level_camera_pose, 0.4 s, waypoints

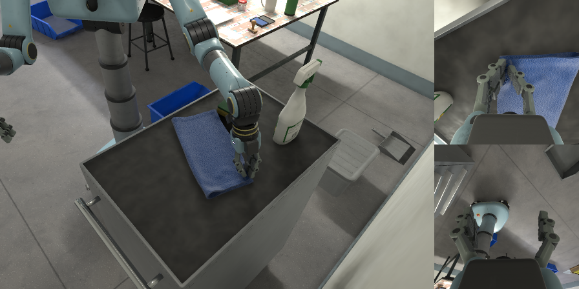R -653 715 640, 0 100 0, -100 0 2, 104. L 128 677 515, 14 98 -16, -94 8 -34, 4. Camera 1665, 5 74 67, 100 -7 0
R337679410500600500400500502104 L532669379514598484406508466004

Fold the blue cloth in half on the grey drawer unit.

L525658380513598486406508466000
